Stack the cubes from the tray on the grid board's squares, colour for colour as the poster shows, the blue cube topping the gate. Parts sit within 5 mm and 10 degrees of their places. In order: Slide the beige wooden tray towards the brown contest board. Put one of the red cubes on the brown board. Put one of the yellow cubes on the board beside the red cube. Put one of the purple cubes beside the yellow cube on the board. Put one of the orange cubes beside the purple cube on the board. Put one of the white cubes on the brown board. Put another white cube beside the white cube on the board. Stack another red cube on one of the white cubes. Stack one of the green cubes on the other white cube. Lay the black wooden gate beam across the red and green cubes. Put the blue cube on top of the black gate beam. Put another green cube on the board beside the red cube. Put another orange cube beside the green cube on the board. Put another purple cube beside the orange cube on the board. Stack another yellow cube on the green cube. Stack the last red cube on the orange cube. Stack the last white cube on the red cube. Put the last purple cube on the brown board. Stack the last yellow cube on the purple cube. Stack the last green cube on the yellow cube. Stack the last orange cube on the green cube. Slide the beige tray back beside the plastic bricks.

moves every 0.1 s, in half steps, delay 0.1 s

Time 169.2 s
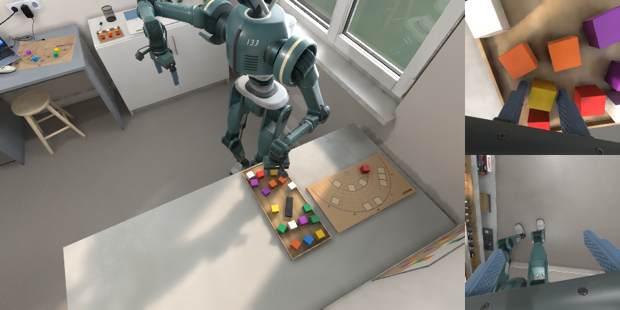C556 R420674472499600500429500570110e398631543 L539755393501600500400501496042e590709447

hold
hold
hold
hold
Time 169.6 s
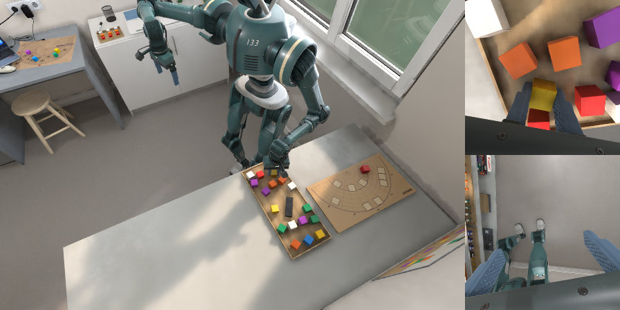C556 R420674472499600500429500570110e398631543 L539755393501600500400501496029e590709447

hold
L500482500
L504462499
L518440497500496500500
L538430494500490500500e530484485
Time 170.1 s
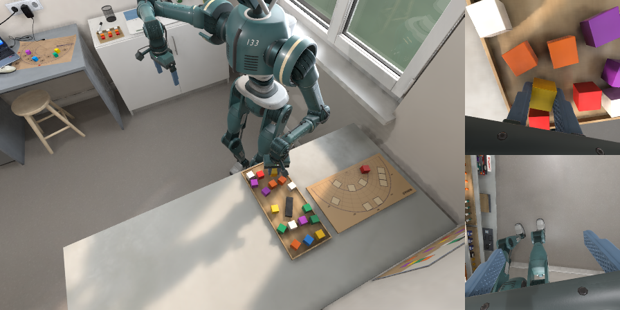C556 R420674472500600500429500570110e398631543 L540750393501600500400501496029e591709446

L568440492502484500500e566460484
L592460490502480500500e592436492
L601476489500478500500e583434516
L603486489500478500500e554450538
